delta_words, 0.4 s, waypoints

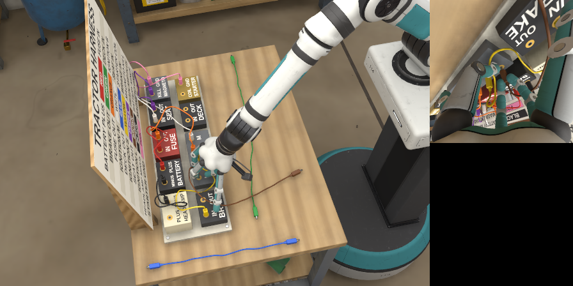R -90 1104 624, -47 88 0, -88 -47 -1, 20, tips 0 -18 147, 113 -37 129, 11 15 147, -11 15 147, -113 -37 129. Base. Camera 1171, -4 84 55, 100 5 0

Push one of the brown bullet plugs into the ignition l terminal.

R right 4 up 2 away 1 tipright 15 close 3t500500500i500500500m477495489r522496489l500500500 B500500500
